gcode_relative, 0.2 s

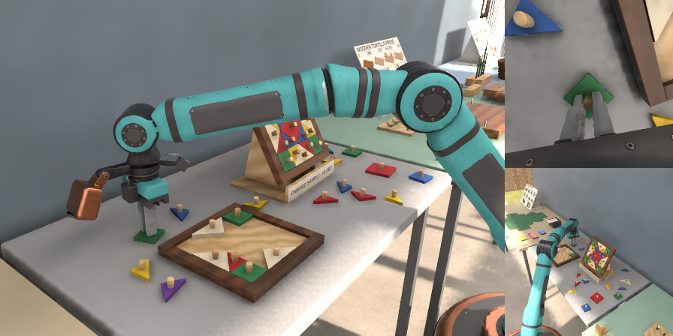R 872 459 24, 0 0 -100, -94 35 0, 11. Base. Camera 268 1105 526, 44 -81 -39, -88 -48 1

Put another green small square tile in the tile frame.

G91 G1 X-2.4 Y-0.2 Z14.7 A0.0 B0.0 C-0.5 S0.0
